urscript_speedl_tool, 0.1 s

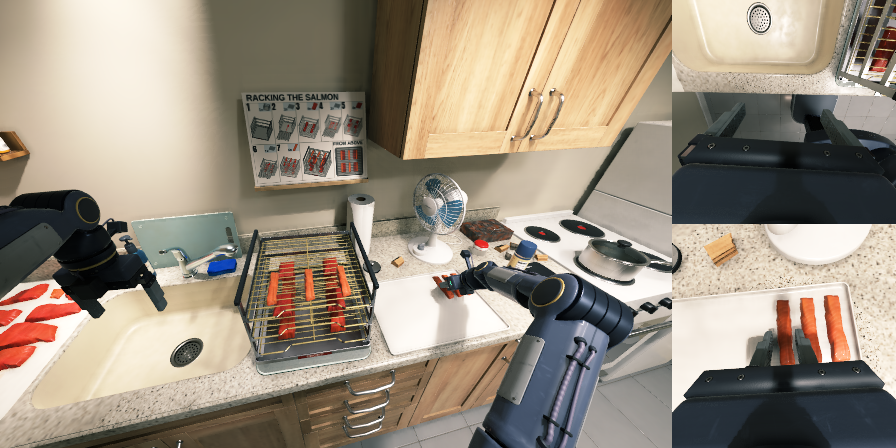R 435 665 615, -12 80 59, 98 0 20, 31. L -428 393 301, 0 100 0, 99 0 14, 110. Base. Head -8 32. Camera 887, 0 53 85, 100 0 0

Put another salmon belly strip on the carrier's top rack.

speedl(in_tool([0.000, -0.001, 0.066, -0.02, -0.02, -0.03]), a=5) # right
rq_move(183) # right
speedl(in_tool([0.000, 0.000, 0.000, 0.00, 0.00, 0.00]), a=5) # left
rq_move(0) # left
set_base([0.000, 0.000, 0.00])
set_head([0.00, 0.00])
